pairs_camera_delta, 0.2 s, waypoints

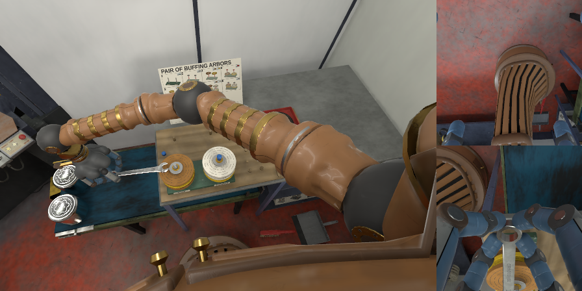R -419 115 848, 15 47 87, 58 -75 31, 23, tips 0 -19 176, 19 0 176, 1 24 178, -24 -1 178. L -615 594 383, 0 50 87, -79 -53 30, 195, tips 0 110 179, 110 0 179, 0 -110 179, -110 0 179. Base. Head -17 60. Camera 989, 1 -50 -87

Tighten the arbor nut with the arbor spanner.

R: position x=+0 y=+2 z=+8 rotation rx=+0.2 ry=-0.2 rz=+0.0 grip=-15 thumb thumb_x=-1 thumb_y=+11 thumb_z=-6 index index_x=-16 index_y=-1 index_z=-8 middle middle_x=-10 middle_y=-32 middle_z=-22 ring ring_x=+34 ring_y=+10 ring_z=-24 | L: position x=+0 y=+0 z=+0 | base forward=+0 left=+0 turn_left=+0.0
